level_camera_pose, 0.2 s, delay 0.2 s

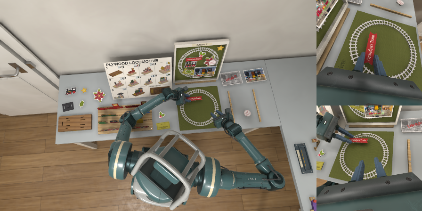R 352 1276 342, -29 70 65, 91 -1 41, 30. L 200 1352 465, 70 71 8, 11 1 -99, 25. Base. Camera 1398, -1 96 29, 100 1 0
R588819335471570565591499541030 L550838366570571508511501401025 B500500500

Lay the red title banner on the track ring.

L550839364570571508511501401019
